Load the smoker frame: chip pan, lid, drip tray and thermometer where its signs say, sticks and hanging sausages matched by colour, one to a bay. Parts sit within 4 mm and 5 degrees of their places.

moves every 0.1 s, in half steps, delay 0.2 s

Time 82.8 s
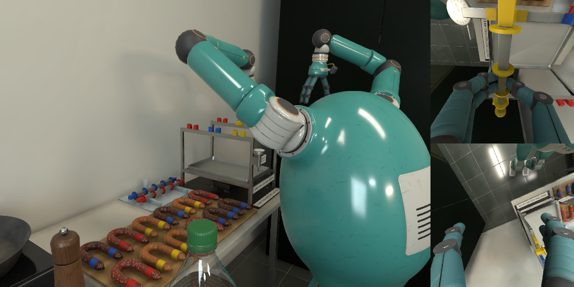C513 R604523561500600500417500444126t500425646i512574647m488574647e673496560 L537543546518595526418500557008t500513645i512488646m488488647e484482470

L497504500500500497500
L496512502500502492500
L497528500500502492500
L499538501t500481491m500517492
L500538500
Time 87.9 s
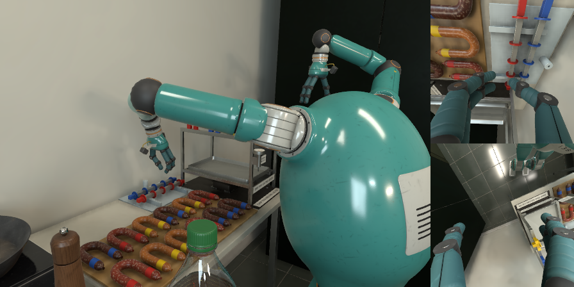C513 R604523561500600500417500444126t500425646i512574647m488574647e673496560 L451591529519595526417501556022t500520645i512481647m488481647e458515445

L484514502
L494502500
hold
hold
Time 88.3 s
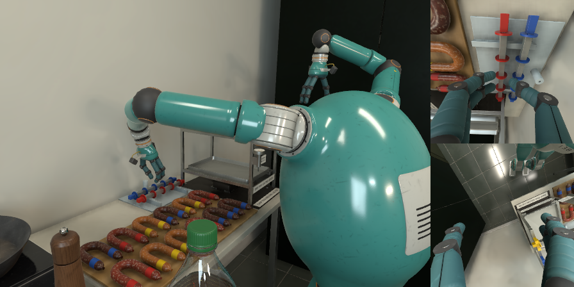C513 R604523561500600500417500444126t500425646i512574647m488574647e673495559 L443599529518595526417501556022t500520645i512481647m488481647e458520448

hold
L501510501
L506524503500502500500
L510542507
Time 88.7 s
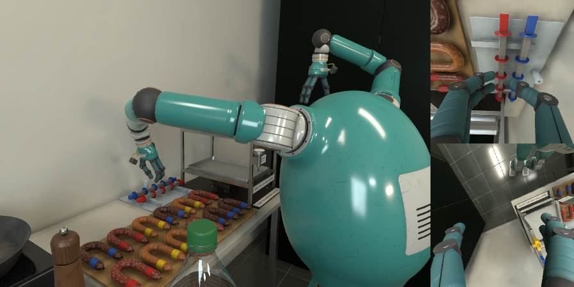C513 R604523561500600500417500444126t500425646i512574647m488574647e673495559 L443599529518595526417500556022t500520645i512481647m488481647e458520448

L510552510
L510552510
L507544510
L504530507
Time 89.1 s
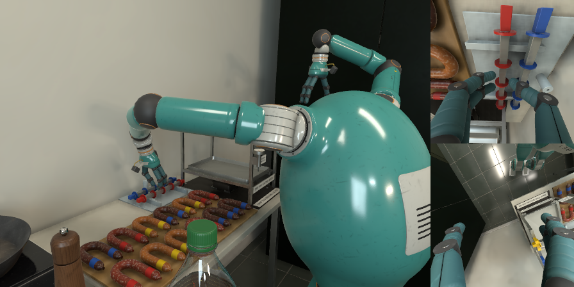C513 R604523561500600500417500444126t500425646i512574647m488574647e673495559 L445609530518595526417501556022t500520645i512481647m488481647e458524450

L503516506
L501506501
hold
hold
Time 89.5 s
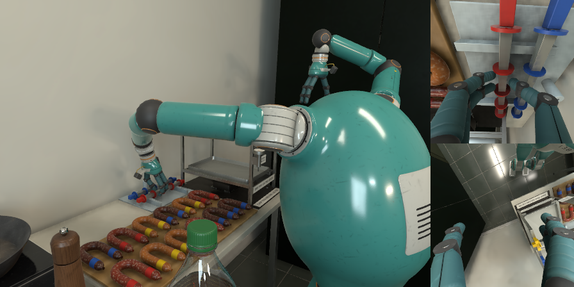C513 R604523561500600500417500444126t500425646i512574647m488574647e673495559 L446614532518595526417501556022t500520645i512481647m488481647e459528453

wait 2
L500500500t500496500i500505500m500505500
hold
Lt500495500i500506500m500505500
Lt500495500i500506500m500505500
Lt500495500i500506500m500505500
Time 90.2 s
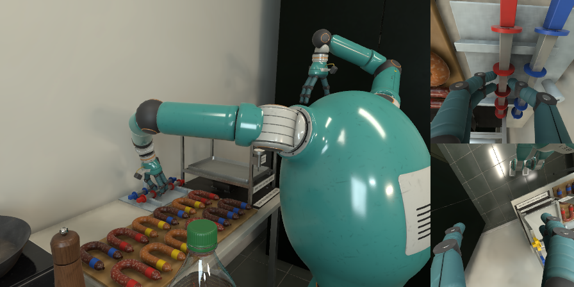C513 R604523561500600500417500444126t500425646i512574647m488574647e673495559 L446614532518595526417501556016t500517645i512484647m488484647e459528453

Lt500501500i500501500m500503500
Lt500492496i500507497m500506497
Lt500484492i500512494m500511494
Lt500478489i500516492m500515493
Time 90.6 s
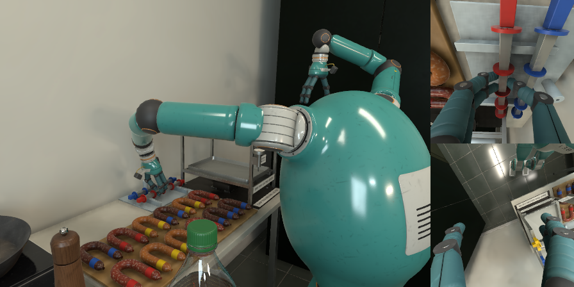C513 R604523561500600500417500444126t500425646i512574647m488574647e673495559 L446614532518595526417501556012t500516646i512487648m488487647e459528453

hold
L499494499
L497486494
L493470490
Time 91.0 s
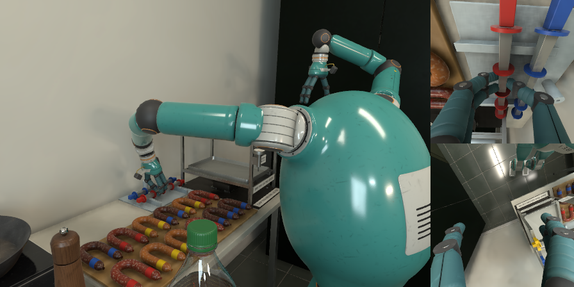C513 R604523561500600500417500444126t500425646i512574647m488574647e673495559 L446614532518595526417501556008t500514645i512488646m488488646e459528453

L488450483
L487430479
L488412475
L489402476
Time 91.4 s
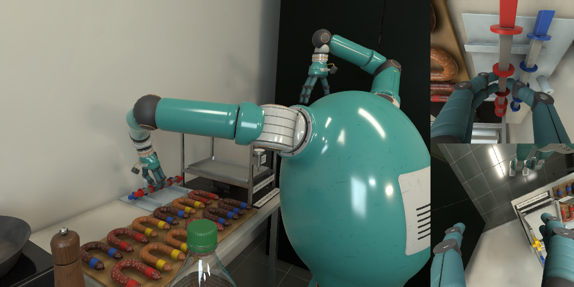C513 R604523561500600500417500444126t500425646i512574647m488574647e673495559 L444606529518595526417500556008t500514645i512488646m488488646e458525450

L494396480
L498394484e506448479
L502392489e508452483
L507392493e508460486
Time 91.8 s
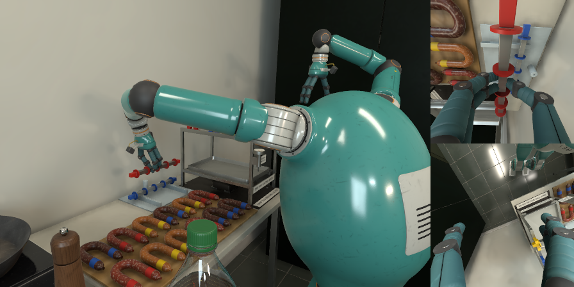C513 R604523561500600500417500444126t500425646i512574647m488574647e673495559 L442585524518595526417500556008t500514645i512488646m488488646e458515442

L508392497e510464493
L513392501e511464500
L520390511500500500500e514460511
L532406525
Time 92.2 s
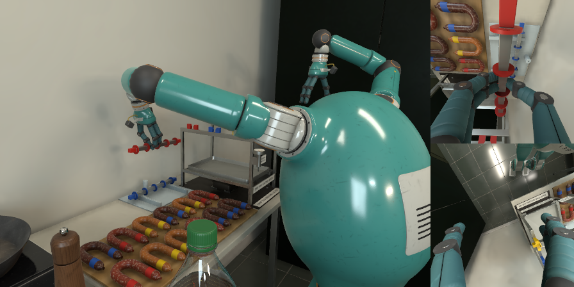C513 R604523561500600500417500444126t500425646i512574647m488574647e673496560 L443561523518595526418500557008t500514645i512488646m488488646e460506438

L545416545
L556434561m500516493
L564454572
L567470577
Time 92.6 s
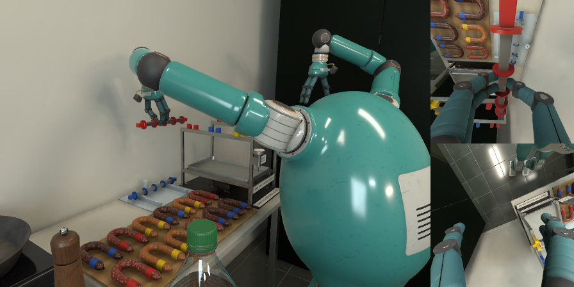C513 R604523561500600500417500444126t500425646i512574647m488574647e673496560 L451541530518595526418500557008t500513645i512488646m488488646e463498443

L569480581
L568490583501498501500
L569496584
L570502583501500501500
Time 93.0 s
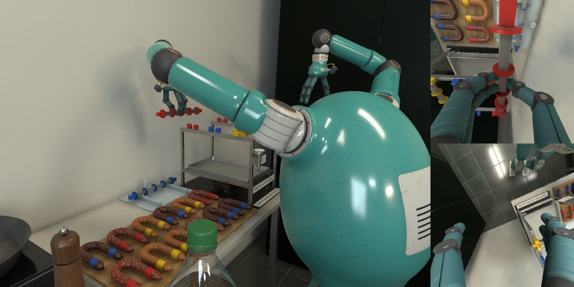C513 R604523561500600500417500444126t500425646i512574647m488574647e673496560 L466536547518595525418501557008t500514645i512488646m488488646e469495458

L569510581e550498575
L566518579
L562524575
L551526562
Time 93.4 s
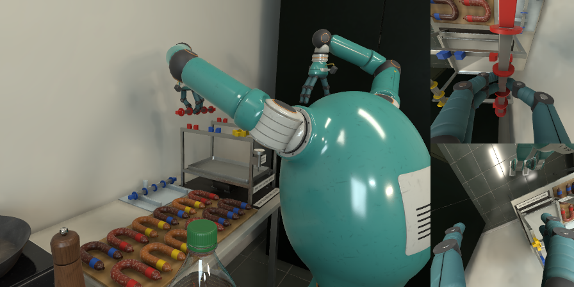C513 R604523561500600500417500444126t500425646i512574647m488574647e673496560 L481537565517595525417500556008t500514645i512488646m488488646e479494475

L534522543
L518512522
hold
L500500500
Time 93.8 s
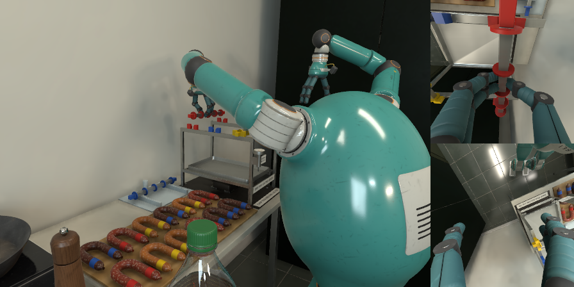C513 R604523561500600500417500444126t500425646i512574647m488574647e673496560 L491542577518595525417500556008t500514645i512488646m488488646e488498488

hold
L500500500
hold
hold
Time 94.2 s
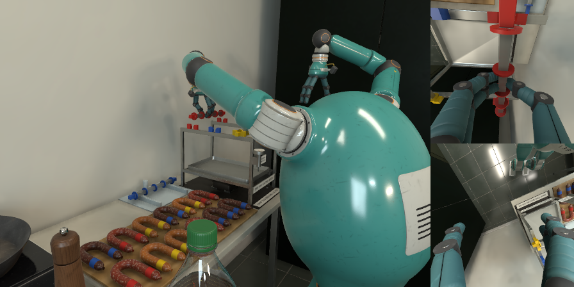C513 R604523561500600500417500444126t500425646i512574647m488574647e673496560 L491543577518595526417500556008t500514645i512488646m488488646e489498489

L500504500503502497500
L499512501504502493500
L497530503504502493500
L497542503501500496500
L500538503
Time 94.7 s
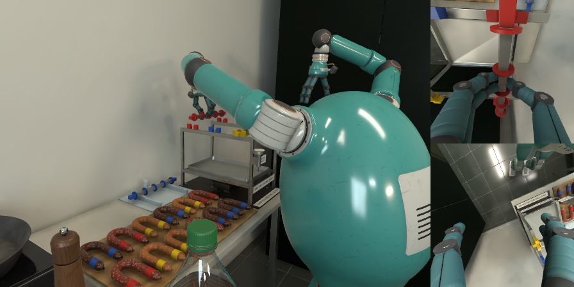C513 R604523561500600500417500444126t500425646i512574647m488574647e673496560 L491544577520594527418501557008t500514645i512488646m488488646e488499488

L501528501
L500518500
L499512499
L500506500
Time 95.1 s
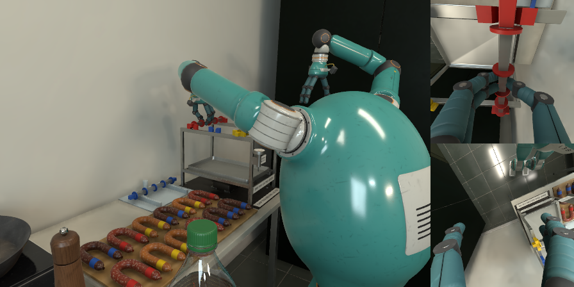C513 R604523561500600500417500444126t500425646i512574647m488574647e673496560 L491552578522594527418502557008t500514645i512488646m488488646e485503488

L500502500
hold
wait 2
L500502500t500490496i500508497m500508497
Lt500499500i500501500m500501500
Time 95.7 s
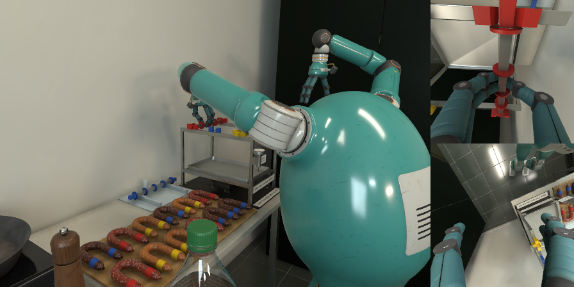C513 R604523561500600500417500444126t500425646i512574647m488574647e673496560 L491553578522594527418502557008t500514645i512488646m488488646e485504488

Lt500501500i500499500m500498500
Lt500502500i500497500m500497500
Lt500503500i500496500m500496500
Lt500505500i500493500m500494500
